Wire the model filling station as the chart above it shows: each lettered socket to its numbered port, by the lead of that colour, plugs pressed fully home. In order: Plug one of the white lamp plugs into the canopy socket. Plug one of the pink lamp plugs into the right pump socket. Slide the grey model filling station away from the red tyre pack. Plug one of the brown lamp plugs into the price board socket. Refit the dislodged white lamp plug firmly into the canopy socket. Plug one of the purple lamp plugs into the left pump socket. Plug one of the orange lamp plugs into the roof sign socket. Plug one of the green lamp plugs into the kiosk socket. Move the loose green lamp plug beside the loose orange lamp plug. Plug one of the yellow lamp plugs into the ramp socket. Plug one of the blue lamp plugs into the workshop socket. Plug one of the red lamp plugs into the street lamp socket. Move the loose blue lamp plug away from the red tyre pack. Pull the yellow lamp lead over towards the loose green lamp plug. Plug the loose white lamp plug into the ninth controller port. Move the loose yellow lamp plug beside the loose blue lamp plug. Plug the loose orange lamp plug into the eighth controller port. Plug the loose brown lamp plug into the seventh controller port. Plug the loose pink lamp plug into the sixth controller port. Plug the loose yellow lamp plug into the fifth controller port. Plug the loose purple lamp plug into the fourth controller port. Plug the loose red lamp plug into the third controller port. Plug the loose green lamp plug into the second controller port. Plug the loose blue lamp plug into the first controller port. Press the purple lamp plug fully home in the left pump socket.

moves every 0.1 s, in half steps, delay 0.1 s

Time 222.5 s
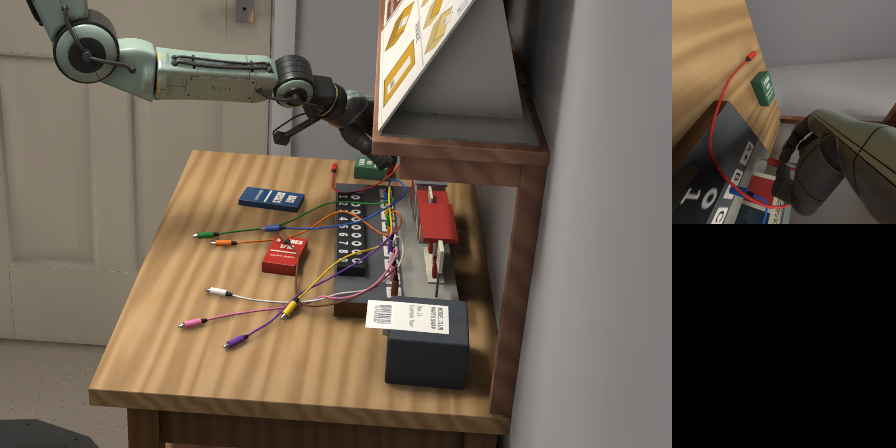C526 R536695713572565477531500595000t522541629i526564632m508554576r486552567e407635677

R500506500500500500500
hold
hold
R500500500
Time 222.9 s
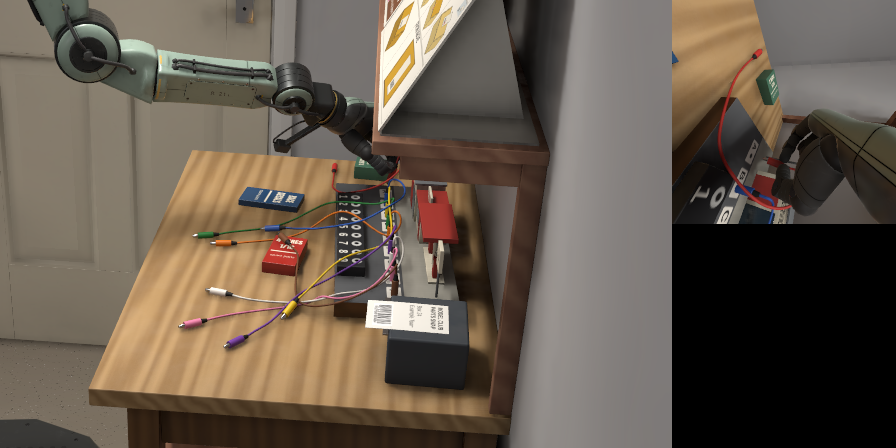C526 R536696713573565477531500595000t522541629i526564632m508554576r486552567e407635677

hold
R502508500
R502522500t502507497i500492495
R500528500i500493495
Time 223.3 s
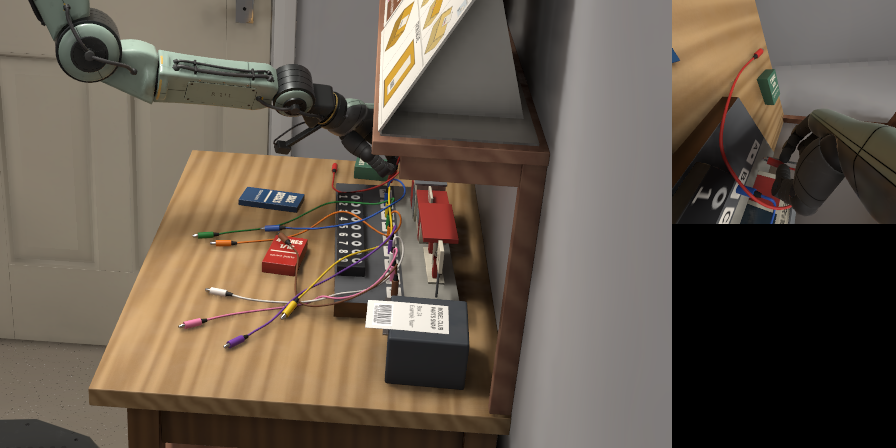C526 R537697713573565477531500595000t522541629i526564632m508554576r486552567e408635677

R500522500
R498512500t502507497
R498506500
R496506500i501494496
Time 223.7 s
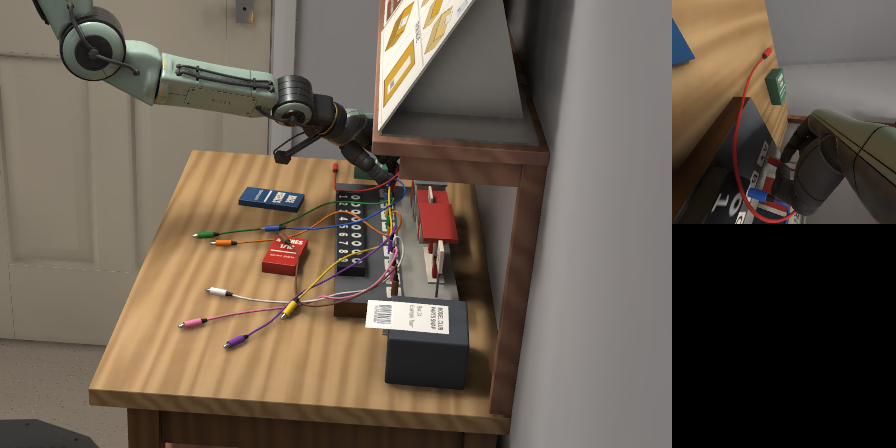C526 R537701713573564476531500595000t523541629i525564632m508554576r486552567e409634678

R494506502t501506498
R492506502
R492506502
R490504502
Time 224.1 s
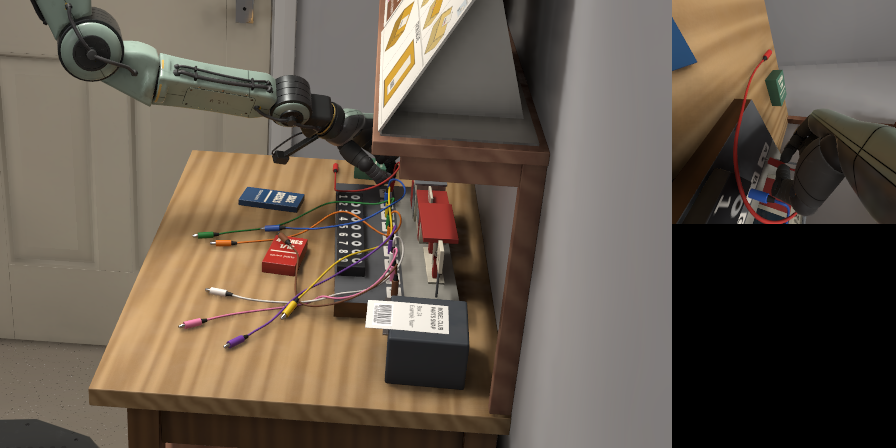C526 R536701713573564477531499595000t522541629i525564632m508554576r486552567e409634678

R486504502
R488506502
hold
R498504500
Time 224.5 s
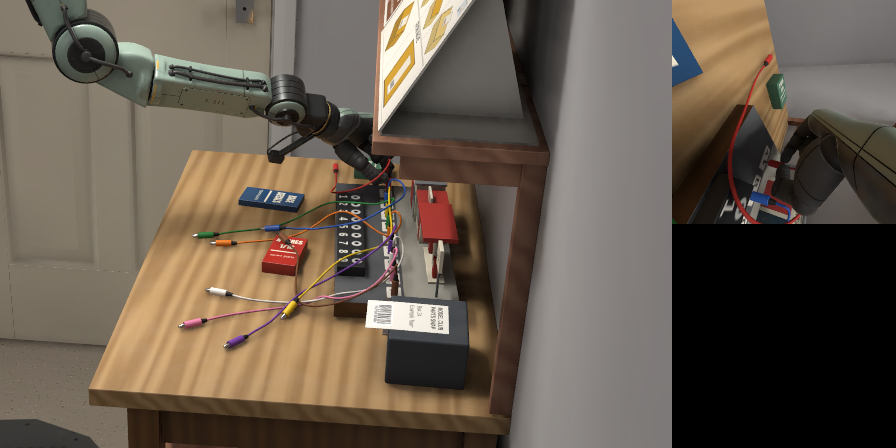C526 R534701714573564477531500595000t523541630i525564631m508554576r486552567e407635677

hold
hold
hold
hold
